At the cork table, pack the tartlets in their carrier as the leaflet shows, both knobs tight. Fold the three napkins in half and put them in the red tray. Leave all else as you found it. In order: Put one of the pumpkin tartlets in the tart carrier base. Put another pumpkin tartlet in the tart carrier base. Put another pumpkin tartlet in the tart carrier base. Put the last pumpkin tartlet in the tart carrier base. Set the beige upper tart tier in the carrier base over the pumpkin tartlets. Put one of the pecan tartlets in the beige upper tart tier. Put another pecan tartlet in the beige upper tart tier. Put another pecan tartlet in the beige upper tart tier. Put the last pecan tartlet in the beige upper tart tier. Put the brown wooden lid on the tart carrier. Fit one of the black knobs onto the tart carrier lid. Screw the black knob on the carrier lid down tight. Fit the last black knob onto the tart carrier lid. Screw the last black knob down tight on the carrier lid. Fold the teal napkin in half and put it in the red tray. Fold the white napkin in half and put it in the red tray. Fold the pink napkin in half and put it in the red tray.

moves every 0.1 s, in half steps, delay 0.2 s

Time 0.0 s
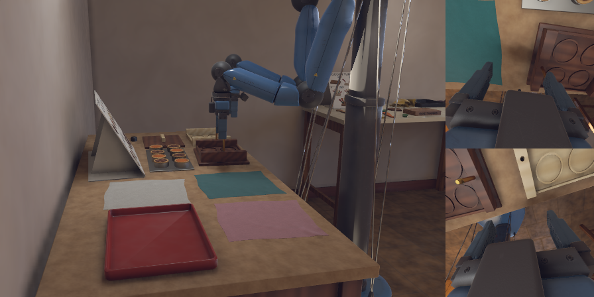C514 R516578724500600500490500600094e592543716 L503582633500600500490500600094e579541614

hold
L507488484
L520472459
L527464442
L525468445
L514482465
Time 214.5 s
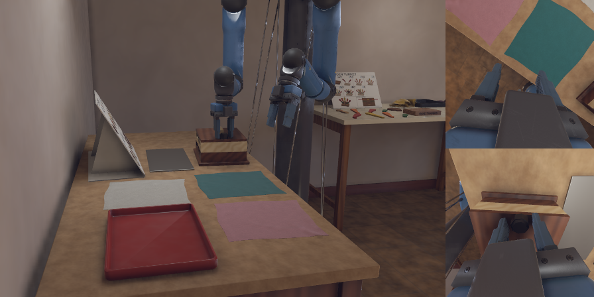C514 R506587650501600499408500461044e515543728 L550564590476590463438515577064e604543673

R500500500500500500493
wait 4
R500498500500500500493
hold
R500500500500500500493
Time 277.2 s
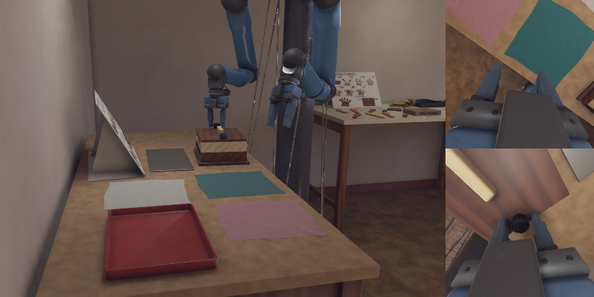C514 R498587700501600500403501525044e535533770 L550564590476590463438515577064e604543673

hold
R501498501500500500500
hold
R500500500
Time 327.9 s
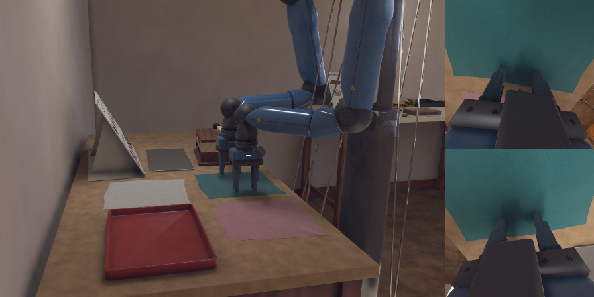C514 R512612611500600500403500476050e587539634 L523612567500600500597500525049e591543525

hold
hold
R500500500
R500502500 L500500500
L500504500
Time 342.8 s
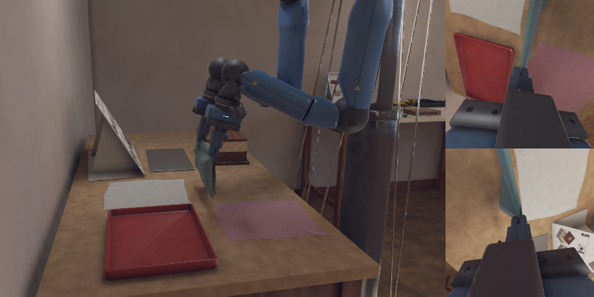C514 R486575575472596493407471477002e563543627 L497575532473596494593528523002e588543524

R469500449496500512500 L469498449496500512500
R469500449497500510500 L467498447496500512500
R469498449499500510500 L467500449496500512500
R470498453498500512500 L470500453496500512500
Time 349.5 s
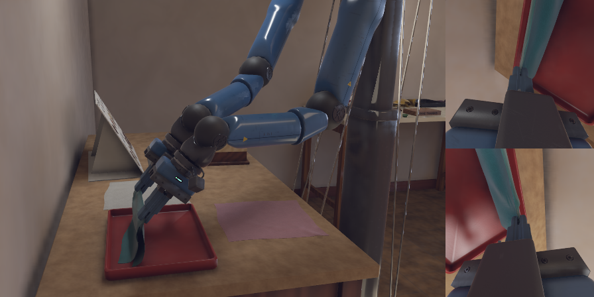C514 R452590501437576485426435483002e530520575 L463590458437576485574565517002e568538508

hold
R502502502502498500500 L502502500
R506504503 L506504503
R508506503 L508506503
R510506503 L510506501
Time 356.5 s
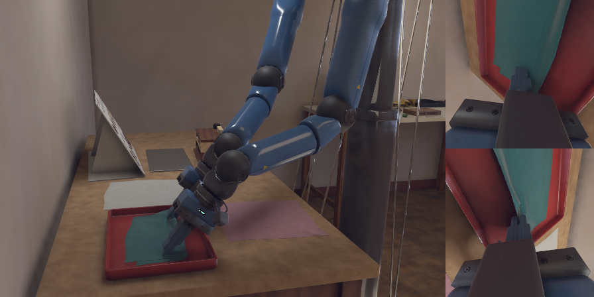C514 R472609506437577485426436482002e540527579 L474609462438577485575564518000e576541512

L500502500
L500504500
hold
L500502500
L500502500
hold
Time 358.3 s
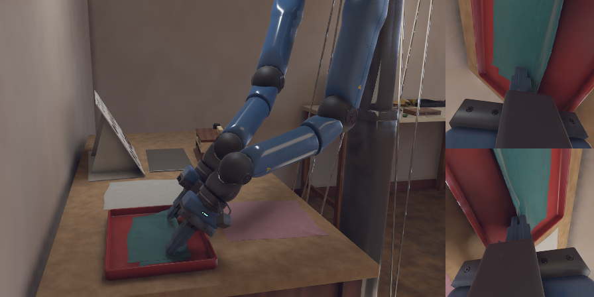C514 R472609507437576485426436482002e540527579 L476610462437576485574564517000e577541512

L510506499
L512506500
L512504500
L510506499
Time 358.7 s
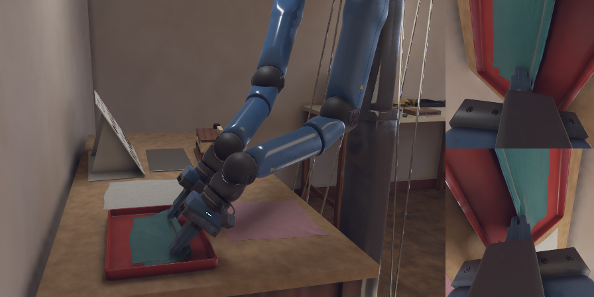C514 R472609507437576485426436482002e540527579 L478610462437576485574565517000e579541513

hold
L506506501
L504506501
hold
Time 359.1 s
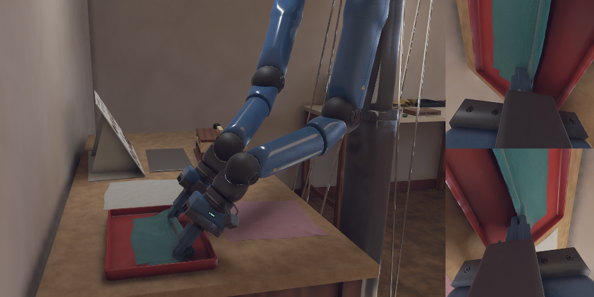C514 R472609506437576485426436482002e540527579 L480610462437576485574565517000e580542513

R500500500500500500522 L502504500
R500498500 L502500500
R498496500 L502496500
R500494502 L502488500
R500494502 L500484500
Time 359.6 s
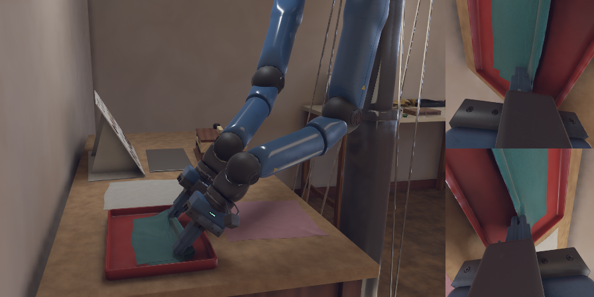C514 R472608506437577485426436482002e540527579 L480610462437577485575564517000e580542513

R500496500 L500488500
hold
hold
hold
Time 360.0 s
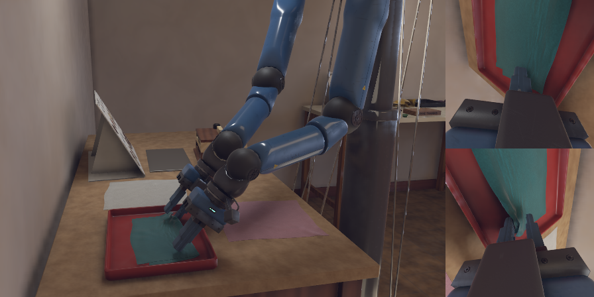C514 R472608507437577485426436482024e540528580 L480608462438577485575564518000e581542514

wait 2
R506492501 L500494500
R510484503 L498488500
R514476504 L496482499
R516470504 L496478501
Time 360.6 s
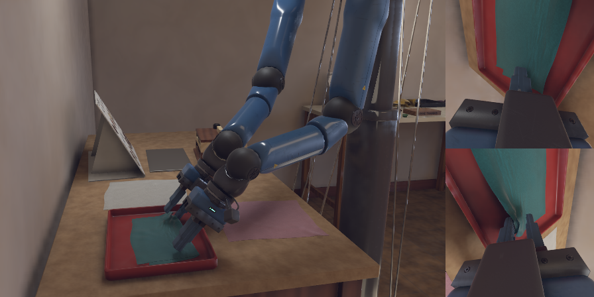C514 R472607506437576485426436482024e540528581 L480607462438577485575564518000e581542514

R518466505 L494476501
R518466505 L494478499
R514466502 L494478499
R514468502 L494478499
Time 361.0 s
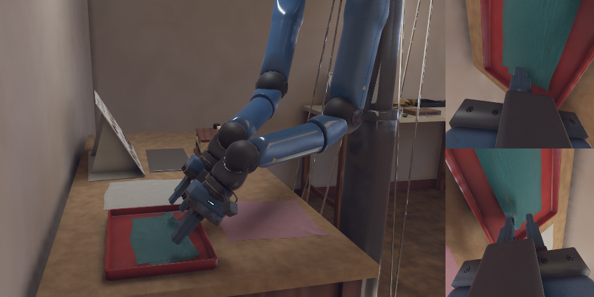C514 R475601507437577485426436482024e544532586 L479603462438577485575564518000e581542514

R512474504 L496482499
R508480503 L496486499
L498492502
hold
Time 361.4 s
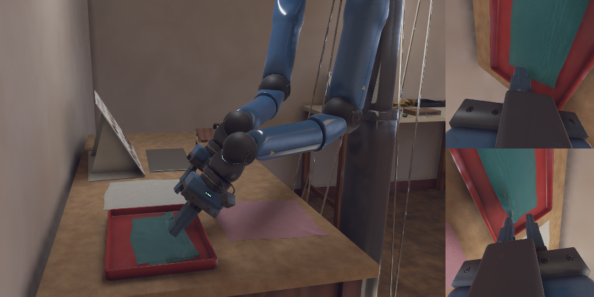C514 R478594508437577485426436482024e546534589 L478599461438577485575564518000e580542514

R500500500
hold
R500498500
hold
Re502512502 L500498500e502512500
R500498500e501524504 Le502522500
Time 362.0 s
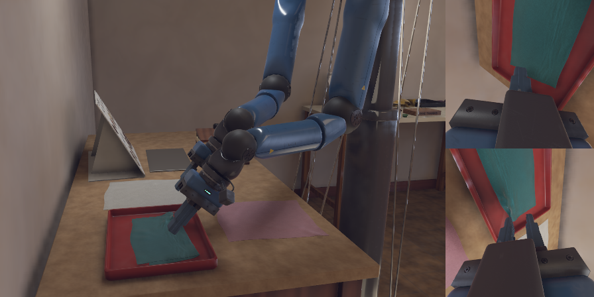C514 R479593508437577485426436482024e547534589 L478598461438577485575564518000e580542514

Re501530504 Le504528503
Re501532504 Le504532501
Re502538502 Le502536500
Re502540502 Le502538500
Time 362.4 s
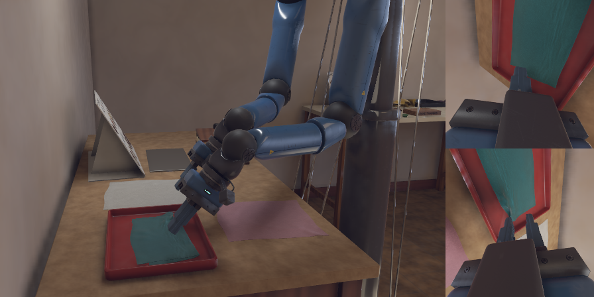C514 R479592508437576485426436482024e547538590 L478598461438577485575564518000e581546514

Re500540500 Le500540500
Re500540500 Le500540500
Re500536500 Le498536498
R500500500e500532498 Le498532498
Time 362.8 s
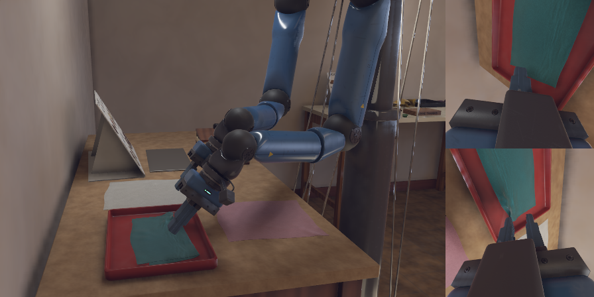C514 R479592508437577485426436482024e547547590 L478598461438577485575564518000e581554514

Re500526498 Le498526498
Re500520498 L500500500e498520498
R500500500 Le500514500
hold
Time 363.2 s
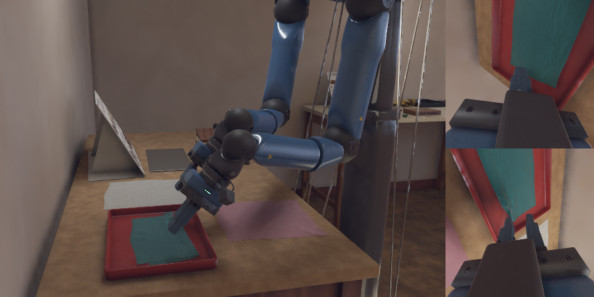C514 R479593508437577485426436482024e547554590 L478598461438577485575564518000e580561514

hold
hold
hold
L498502498502496500536
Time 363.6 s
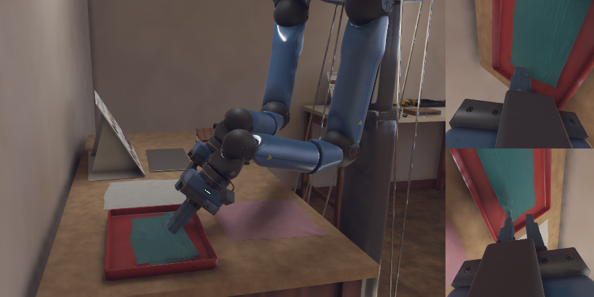C514 R479593508437577485426436482024e547556590 L478598461438577485575564518000e580563514

L496502497504492499500
L494500497505488497500
L494502497507486495500
L492504497509482495500
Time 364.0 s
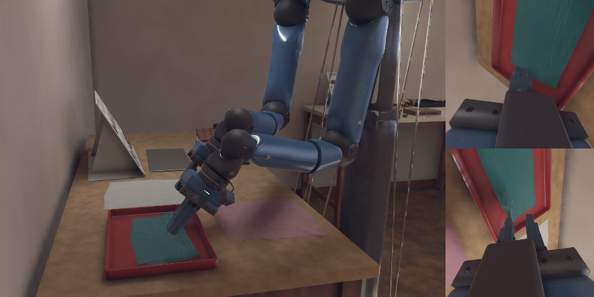C514 R479593508437576485426436482024e547556590 L477598461439577484574563522007e580563514

L490502497509480495500
L489502494509476493500
L489502492511472492500
L487502494513470492500
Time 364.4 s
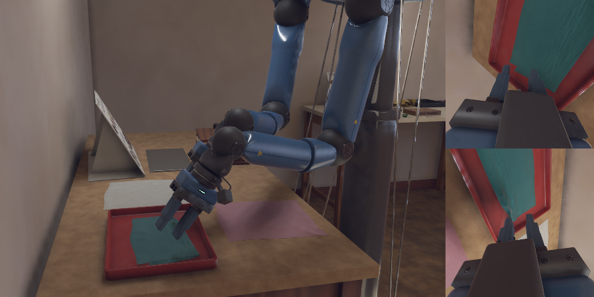C514 R479593508437576485426436482024e547556590 L475598460444581481572559536036e576562512

L487504494513470492500
L487504494513470492500
L487502494513468492500
L485502494514468490500
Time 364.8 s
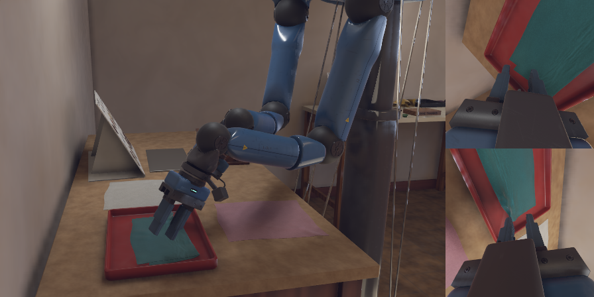C514 R479593508437576485426436482024e547556590 L472599458454586478565550558036e570560510

L485504494516468490500
L487504494515468492500
L486502496513468492500
L486502496513468492500
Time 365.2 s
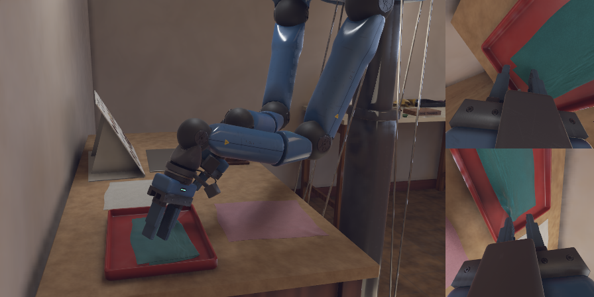C514 R479593508437576485426436482024e547556590 L469600457466591478551538577036e561557506

L486502496513470492500
L486502496513470492500
L486502496514468490500
L486504496514468490500
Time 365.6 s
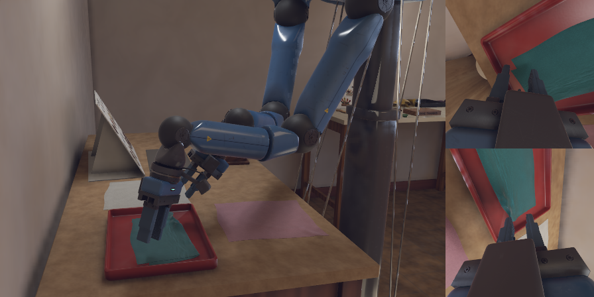C514 R479593508437576485426436482024e547556590 L466601456477595480533527591036e552552503

L486506496513468492500
L486508498513468492500
L488510498515468492500
L490514499515468492500
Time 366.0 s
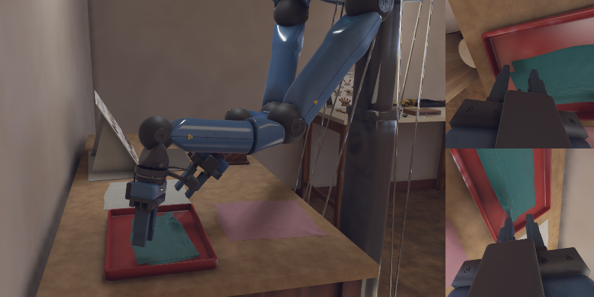C514 R479593508437576485426436482024e547556590 L463602455488598486511515598036e543545499

L494516499513470492500
L496514501513472492500
L496514501511474494500
L496512501507482497500
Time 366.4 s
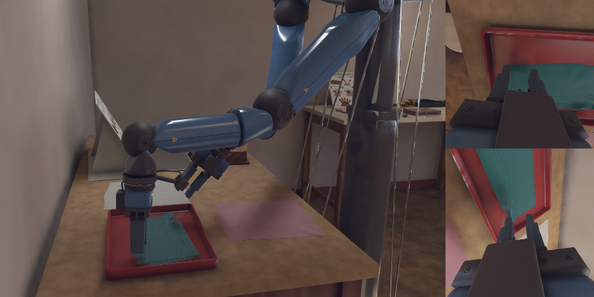C514 R479593508437576485426436482024e547556590 L461606455497600495488504599036e534536494

L498510502
L498510500
L498508500500500500500
L498506500
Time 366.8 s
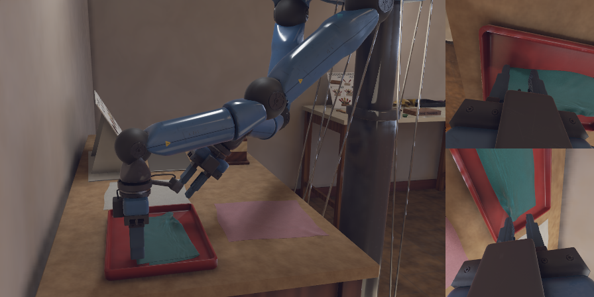C514 R479593508437577485426436482024e547556590 L460608455499600499477500597036e530529490

L498504500
hold
hold
hold
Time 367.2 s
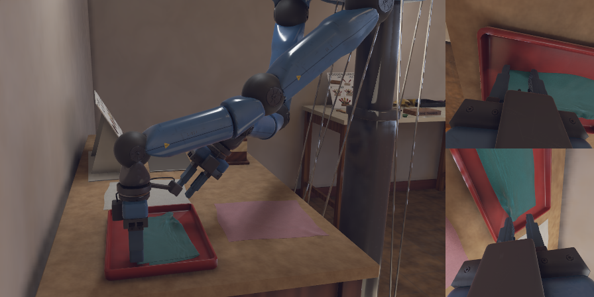C514 R479593508437577485426436482024e547556590 L460610455499600499477500597036e528526490

L501504504
L501508506
L503508508502500498500
L501506506
L499504504
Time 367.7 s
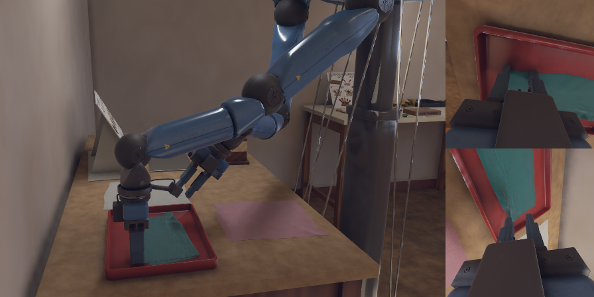C514 R479593508437576485426436482024e547556590 L460611456500600500477500597036e528527490

hold
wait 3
L502504500
L502506500
hold
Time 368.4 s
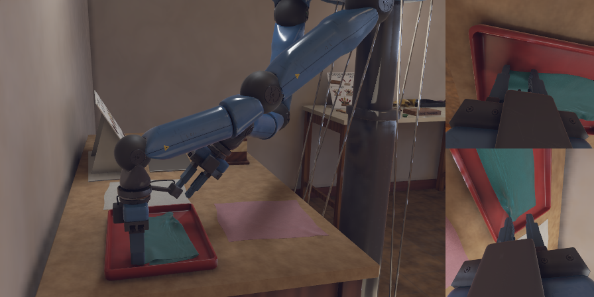C514 R479593508437576485426436482024e547556590 L460612457500600500477500597036e527525490

hold
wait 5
L502506500500500500497
L502506500500500500497
L502506500500500500497
